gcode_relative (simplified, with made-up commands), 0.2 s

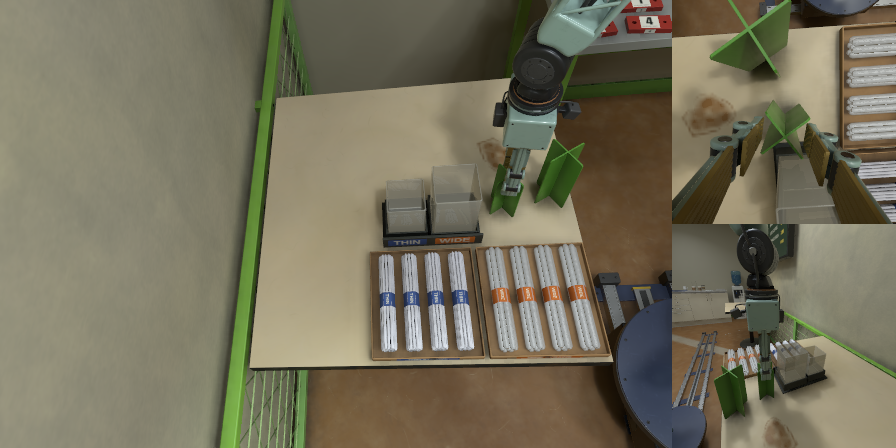R 606 -311 135, 0 0 -100, 20 98 0, 58. Camera 856 324 1070, 13 -49 -86, -99 -2 -13

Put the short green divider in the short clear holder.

G91 G1 X-0.5 Y0.4 Z-4.1
